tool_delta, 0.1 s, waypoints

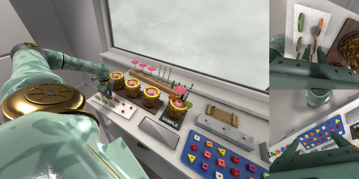R 353 318 -15, 0 100 1, -62 -1 78, 110. L -181 526 511, 1 100 1, 51 -2 86, 22. Base. Head 52 42. Camera 570, 0 68 74, 100 0 0

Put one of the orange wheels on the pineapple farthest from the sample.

R499499500501500500500 L500500500500500500478 B500500500 E499500
